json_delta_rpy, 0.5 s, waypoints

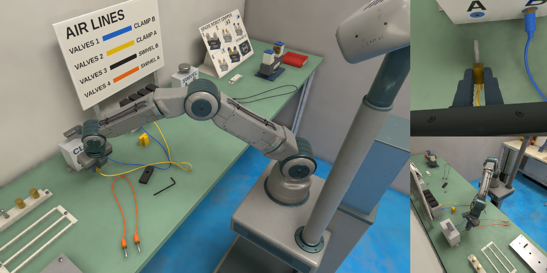R 673 360 51, 36 -1 -93, -1 -100 0, 13. Base. Camera -53 691 810, 43 -61 -66, -82 -57 0

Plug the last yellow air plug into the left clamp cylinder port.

{"arm": {"position": {"x": 9.5, "y": -3.1, "z": -4.0}, "rotation": {"roll": 0.1, "pitch": -0.3, "yaw": 0.0}, "grip": 0.00}, "base": {"forward": 0.1, "left": 0.0, "turn_left": -0.1}}
